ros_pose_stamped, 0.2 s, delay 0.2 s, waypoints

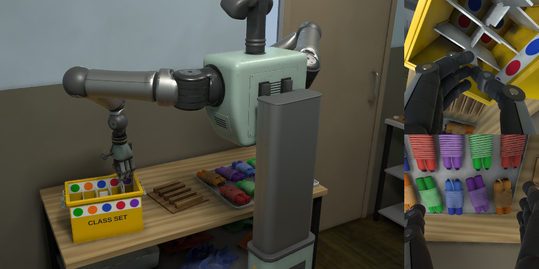R 460 -331 276, 0 0 -100, 0 100 0, 126, tips 0 -75 145, 23 74 147, 0 74 147, -23 74 147. L 486 296 213, 1 -1 -100, 97 25 0, 0, tips 0 7 145, 23 -6 146, 0 -7 147, -23 -6 146. Base. Camera -979 905 963, 78 -53 -35, -56 -83 -1
right_pose: {position: {x: 0.4603, y: -0.3312, z: 0.2762}, orientation: {x: 0.000, y: -1.000, z: 0.000, w: 0.001}}
right_gripper: {position: 0.1261}
right_thumb: {thumb_x: 0.0000, thumb_y: -0.0753, thumb_z: 0.1451}
right_index: {index_x: 0.0230, index_y: 0.0736, index_z: 0.1467}
right_middle: {middle_x: 0.0000, middle_y: 0.0736, middle_z: 0.1467}
right_ring: {ring_x: -0.0230, ring_y: 0.0736, ring_z: 0.1467}
left_pose: {position: {x: 0.4860, y: 0.2958, z: 0.2129}, orientation: {x: 0.614, y: 0.789, z: -0.001, w: 0.005}}
left_gripper: {position: 0.0000}
left_thumb: {thumb_x: 0.0000, thumb_y: 0.0068, thumb_z: 0.1448}
left_index: {index_x: 0.0230, index_y: -0.0061, index_z: 0.1456}
left_middle: {middle_x: 0.0000, middle_y: -0.0072, middle_z: 0.1474}
left_ring: {ring_x: -0.0230, ring_y: -0.0061, ring_z: 0.1456}
base: {forward: 0.0000, left: 0.0000, turn_left: 0.000}

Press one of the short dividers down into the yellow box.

right_pose: {position: {x: 0.4611, y: -0.3314, z: 0.2758}, orientation: {x: 0.000, y: -1.000, z: 0.000, w: 0.000}}
left_pose: {position: {x: 0.4860, y: 0.2962, z: 0.1768}, orientation: {x: 0.609, y: 0.793, z: 0.000, w: 0.006}}
left_thumb: {thumb_x: 0.0000, thumb_y: 0.0026, thumb_z: 0.1433}
left_index: {index_x: 0.0230, index_y: -0.0065, index_z: 0.1456}
left_middle: {middle_x: 0.0000, middle_y: -0.0033, middle_z: 0.1461}
left_ring: {ring_x: -0.0230, ring_y: -0.0065, ring_z: 0.1456}
base: {forward: 0.0002, left: 0.0000, turn_left: 0.001}
